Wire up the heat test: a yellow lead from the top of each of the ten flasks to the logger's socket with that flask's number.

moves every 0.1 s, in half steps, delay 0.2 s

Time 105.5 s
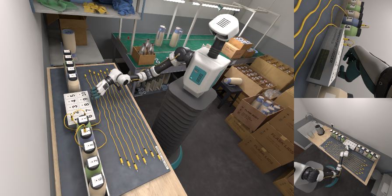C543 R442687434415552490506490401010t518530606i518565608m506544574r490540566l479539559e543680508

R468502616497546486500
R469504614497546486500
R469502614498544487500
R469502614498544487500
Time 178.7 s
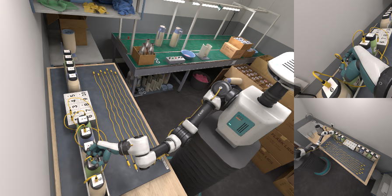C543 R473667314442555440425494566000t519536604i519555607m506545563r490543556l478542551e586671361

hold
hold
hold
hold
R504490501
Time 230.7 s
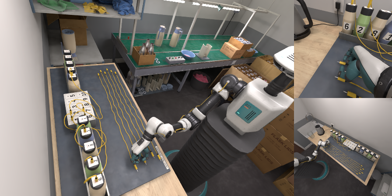C543 R533704333521587456410500457010t517530606i518565608m507543574r490540566l479539559e615683399

R480542488500490500500
R489538494500494500500
R498526498
R504518501
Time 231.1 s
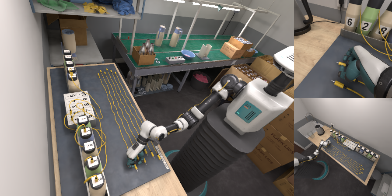C543 R528712331524587458413500451010t517530606i518565608m507543574r490540566l479539559e610679399

R506516501
R506516501
R508522501
R506522501502500498500t499500501
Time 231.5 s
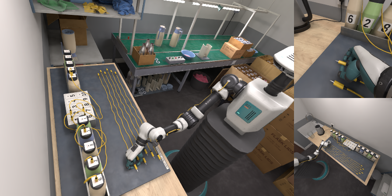C543 R528716331524587457413499450009t518530606i518564607m507543574r490540566l479539559e609679399

hold
hold
Rt499504500i500497499m500500499r500500499l500500499
Rt500509498i501492497m500500497r500500497l500500498
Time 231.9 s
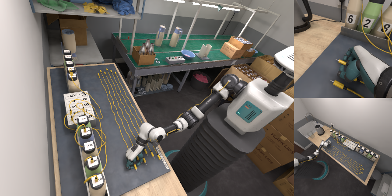C543 R528716331523587457414498450009t519530605i518564607m507543574r490540566l479539559e609679399

Rt500513495i502488495l501500497
Rm500500497r500500497
Rt499509498i501492498m500500497r500500497l501501497
Rm500500497
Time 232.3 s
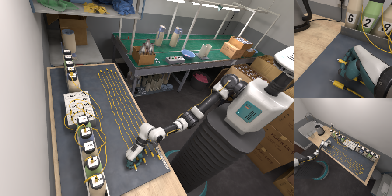C543 R528717331523588458413499450000t520536603i519559604m507543571r490540564l479539557e609679399

Rt499509497m500500497r500500497l500500498
R508518501t500509496i502490497m500500497r500500497l500500498
R508516501
R506510501t500509496m500500497r500501497l500501498
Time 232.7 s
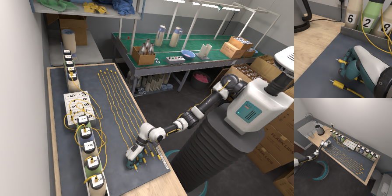C543 R528717331523588457413498450000t519538604i519559605m507543568r490540561l479540554e609679399

R506500499
R507490497
R505480497i501490494m500501499r500501499l500501499
R503460496i501489495
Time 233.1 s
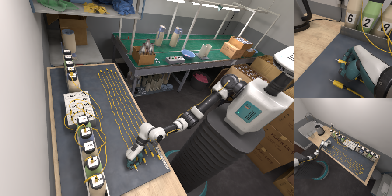C543 R528716331524588458413499450000t519538604i520559606m507543564r490541557l479540552e609679399

R502442498501498504500t500505498i500493497m500501499r499501499l500501499
R502436498507490516500t500504499i500495498m500501499r499501499
R502440498515482529500
R498446502519478538500t501505498r500501499
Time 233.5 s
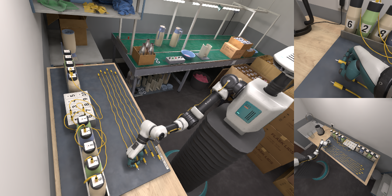C543 R528709331523588459414499449000t518537605i519558607m507544563r490542556l478541551e609679398

R495452505521476542500
R488456510522476545500
R485460514522476545500
R483462517522474545500
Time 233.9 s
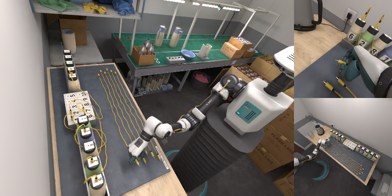C543 R526698332502597474426484435000t518537605i519558607m507545563r490543556l478542551e610678395

R480466519522474545500
R480468521522476545500
R480466519520476544500
R478468518521476542500
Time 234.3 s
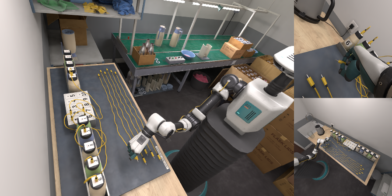C543 R520692336474596488446475420000t518537605i519558607m507545563r490543556l478542551e611678394

R478468520522476545500
R478472522522476545500
R478472522522476545500
R478472520521476542500
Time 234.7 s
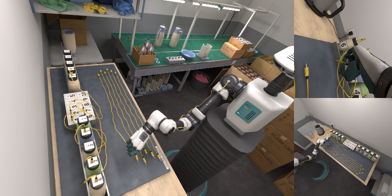C543 R515686340451587494466474410000t518537605i519558607m507545563r490543556l478542551e611679396

R478470520522474545500
R478472522522474545500
R478474522521476542500
R480476519518480538500
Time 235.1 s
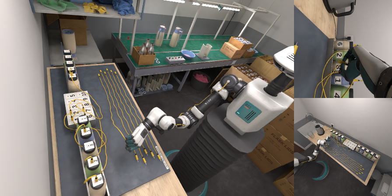C543 R508679346424565495493484402000t518537605i519558607m507545563r490543556l478542551e611681401

R485478516516482533500
R487482514512486525500
R492486511509490516500
R497490506504496509500
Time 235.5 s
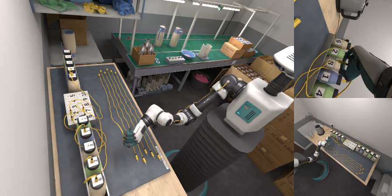C543 R503674349411544490510497401000t518537605i519558607m507545563r490543556l478542551e609681407

hold
hold
hold
hold
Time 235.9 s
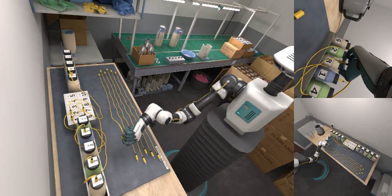C543 R502673350409540489513500401000t518537605i519558607m507545563r490543556l478542551e608681409

hold
R502498498
hold
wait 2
R504496501
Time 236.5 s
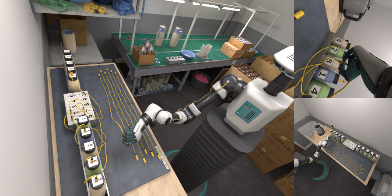C543 R502673350409540489512500401000t518537605i519558607m507545563r490543556l478542551e608681409

B500499500
Rt502505498i501495497 B500495500
B501488500
B502481500
B503476499
B503470499
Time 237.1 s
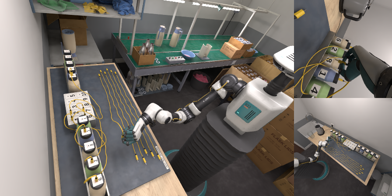C543 R501673351409539489513500401000t519537606i519558607m507545563r490543556l478542551e606681411

B503465500
B503461500
B504456499
B504452499
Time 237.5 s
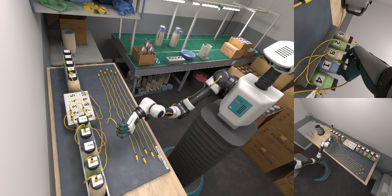C543 R493673360409540489512500401000t520537606i519558607m507545563r490543556l478542551e598681421

B505449499
B505447499
B505444499
B505443500
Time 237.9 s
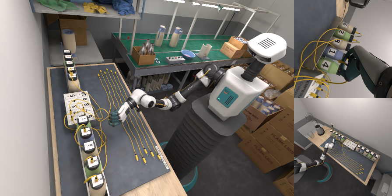C543 R480673376409540489512500401000t520537606i519558607m507545563r490543556l478542551e585681437

B505442500
B505442499
B505443499
B505444499
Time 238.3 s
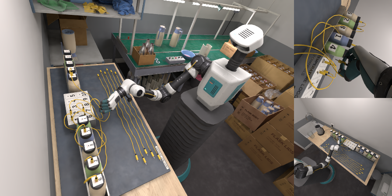C543 R464673395409540489512500401000t520537606i519558607m507545563r490543556l478542551e568681456

B505447499
B505449499
B505452499
B504456500
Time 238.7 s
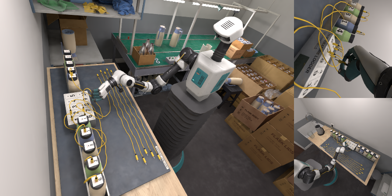C543 R446673417409540489512500401000t520537606i519558607m507545563r490543556l478542551e553681475

B503460500
B503464499
B503470499
B502476500
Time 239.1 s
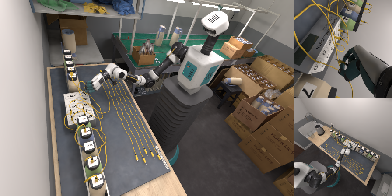C543 R433673432409540489512500401000t520537606i519558607m507545563r490543556l478542551e540681490

B502482500
B501488500
B500494500
hold
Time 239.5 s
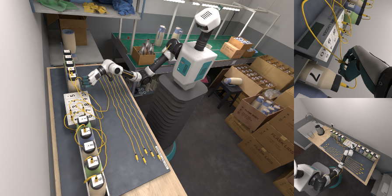C543 R426673441409540490511500401000t520537606i519558607m507545563r490543556l478542551e533681498

hold
hold
hold
R500498502
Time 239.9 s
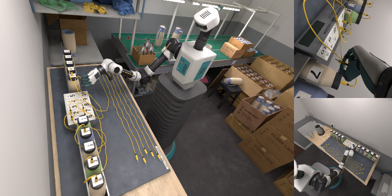C543 R426673442409540490511500401000t520537606i519558607m507545563r490543556l478542551e532681500

hold
hold
hold
R505496495
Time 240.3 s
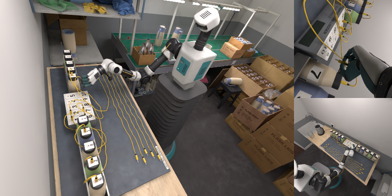C543 R425673442409540490511500401000t520537606i519558607m507545563r490543556l478542551e532681500

R506496479500496500500
R507498457500490500500
R512500429500484500500
R514500409500480500500
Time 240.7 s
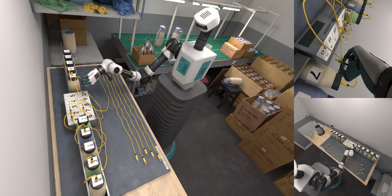C543 R425673441409540489512500401000t520537606i519558607m507545563r490543556l478542551e532681499

R510502392500478500500
R503506389500476500500
R486510404500478500500t501506498i501494497
R470512426500482500500t501508497i502493496
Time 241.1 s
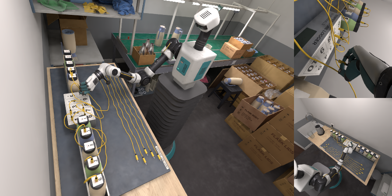C543 R427674423411540477525500403000t520537606i519558607m507545563r490543556l478542551e531677488

R463512455500488500500t501509496i502491495
R467510478t499510494
R483504495t499511493i501489494
Rt499507496i500493496
